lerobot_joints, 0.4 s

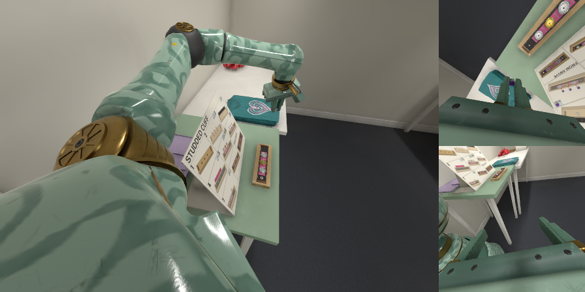R joints -39 41 11 128 -93 53 -95, 276 -215 70, 42 81 -42, 89 -45 3, 110. L joints 120 56 -121 83 110 -82 121, 585 442 233, 28 19 -94, -91 37 -20, 12. Torso joints 331. Base. Head 60 45. Camera 109 71 570, 35 62 -70, 87 -50 0
{"right_j1.pos": -39.2, "right_j2.pos": 41.4, "right_j3.pos": 10.6, "right_j4.pos": 128.4, "right_j5.pos": -93.2, "right_j6.pos": 52.5, "right_j7.pos": -94.5, "right_grip.pos": 100, "left_j1.pos": 120.1, "left_j2.pos": 55.6, "left_j3.pos": -121.5, "left_j4.pos": 83.0, "left_j5.pos": 110.1, "left_j6.pos": -82.1, "left_j7.pos": 120.6, "left_grip.pos": 11, "t1.pos": 330.9, "forward.pos": 0.0, "left.pos": 0.0, "turn_left.pos": 0.0, "pan.pos": 60.1, "tilt.pos": 44.6}

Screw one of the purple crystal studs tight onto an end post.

{"right_j1.pos": -39.2, "right_j2.pos": 41.4, "right_j3.pos": 10.7, "right_j4.pos": 128.4, "right_j5.pos": -93.1, "right_j6.pos": 52.5, "right_j7.pos": -94.5, "right_grip.pos": 100, "left_j1.pos": 114.9, "left_j2.pos": 54.5, "left_j3.pos": -121.8, "left_j4.pos": 78.7, "left_j5.pos": 112.9, "left_j6.pos": -79.0, "left_j7.pos": 126.8, "left_grip.pos": 0, "t1.pos": 330.9, "forward.pos": 0.0, "left.pos": 0.0, "turn_left.pos": 0.0, "pan.pos": 60.0, "tilt.pos": 44.6}
